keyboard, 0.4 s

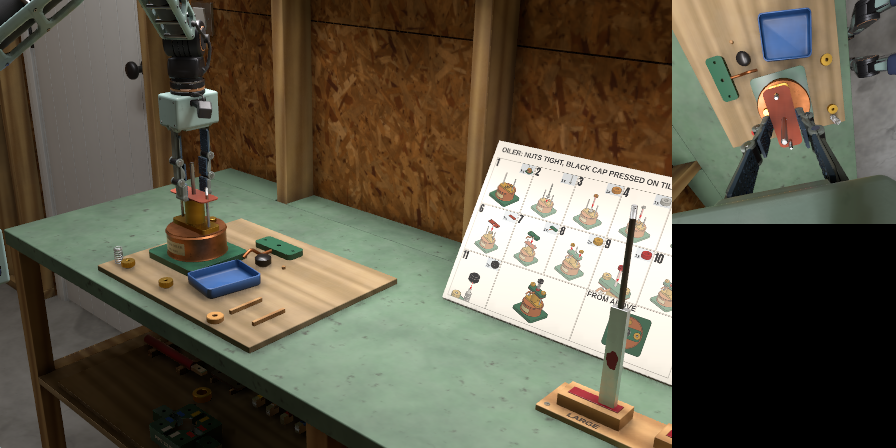R -276 490 1477, -1 100 0, -70 -1 -71, 41. Base. Camera 650, 0 36 93, 100 0 0

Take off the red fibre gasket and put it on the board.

> r60 x9
